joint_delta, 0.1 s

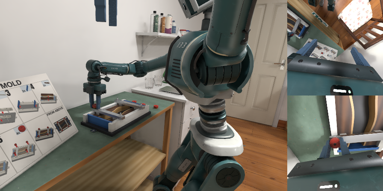R joints 63 35 -65 89 -112 98 160, 503 -183 923, 0 0 -100, -93 38 0, 29. L joints -11 136 47 101 -38 103 -138, 332 252 1308, 0 0 -100, 0 100 0, 110. Torso joints 430. Base. Camera 223 721 1262, 3 -96 -28, -100 -4 4

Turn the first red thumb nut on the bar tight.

R504500497497503499464513 B500500500
